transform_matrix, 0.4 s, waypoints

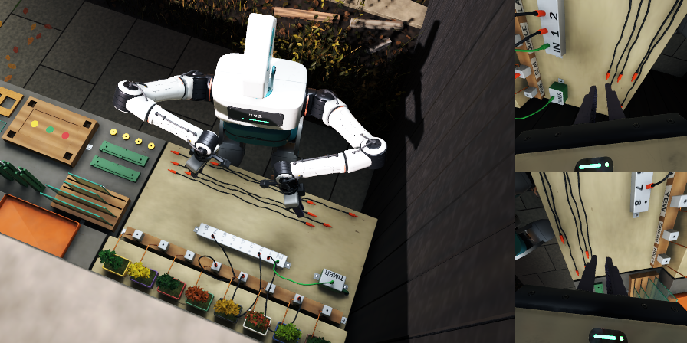R 350 -186 199, 2 -24 -97, 88 -46 13, 19. L 424 214 149, 16 33 -93, -97 -14 -21, 19. Base. Camera 990 117 1793, -39 -5 -92, -15 99 2
right matrix: 0.479 0.878 0.024 0.350 0.856 -0.460 -0.236 -0.186 -0.196 0.133 -0.971 0.199; gripper: 0.019
left matrix: 0.199 -0.967 0.158 0.424 -0.933 -0.138 0.334 0.214 -0.301 -0.214 -0.929 0.149; gripper: 0.019
base: 0.000 0.000 0.000

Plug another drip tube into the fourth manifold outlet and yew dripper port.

right matrix: 0.270 0.953 -0.138 0.307 0.767 -0.300 -0.567 -0.261 -0.581 0.047 -0.812 0.108
left matrix: -0.047 -0.990 0.134 0.416 -0.795 0.118 0.595 0.223 -0.604 -0.079 -0.793 0.079
